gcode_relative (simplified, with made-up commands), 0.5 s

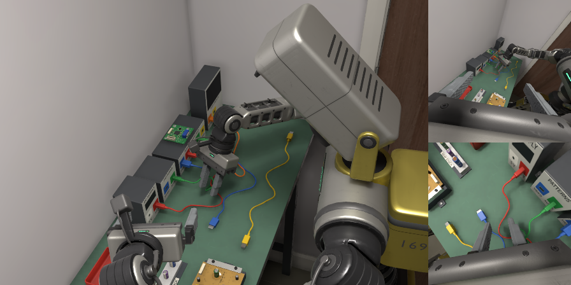R 414 -191 80, 22 34 -92, 84 -55 0, 36. L 379 186 400, 15 -89 -43, -98 -20 8, 110. Base. Camera 102 704 1071, 23 -72 -66, -97 -26 -6

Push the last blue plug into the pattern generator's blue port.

T1 G91 G1 X-29.9 Y37.7 Z-12.1 A0.0 B0.2 C18.5 S35.8
